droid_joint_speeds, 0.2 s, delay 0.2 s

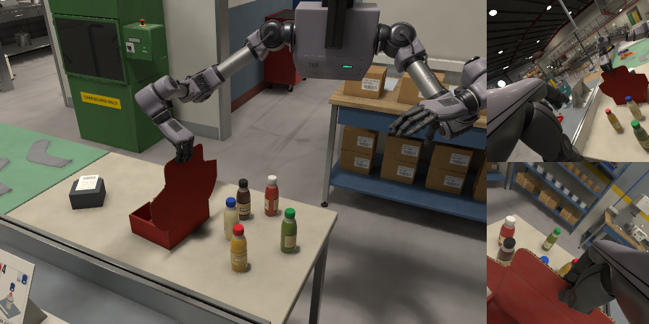R joints 20 52 94 89 -98 -62, 463 -447 326, -1 1 -100, 26 97 0, 0, tips 15 39 124, 21 51 126, 5 51 124, -11 49 122, -28 48 109. L joints 38 32 107 92 -93 -26, 533 226 503, 8 -44 -89, -34 83 -44, 96, tips 15 12 123, 26 -105 124, 5 -106 125, -16 -106 122, -40 -102 103. Torso joints 720. Base. Camera 1575 4 966, -85 -19 -49, -22 98 -1

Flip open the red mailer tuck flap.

[0.19, -0.16, -0.26, -0.43, 0.25, 0.40, 1.00, 0.000, 0.000, 0.000, 0.000, -0.007, -0.004, 0.000, 0.000, 0.000, 0.000, 0.000, 0.000, -0.003, 0.005, 0.003, 0.00, 0.00, 0.00, 0.00, 0.00, 0.00, 0.00, 0.000, 0.000, 0.000, 0.000, 0.000, 0.000, 0.000, 0.000, 0.000, 0.000, 0.000, 0.000, 0.000, 0.000, 0.000, 0.000, 0.000, 0.000, 0.00]
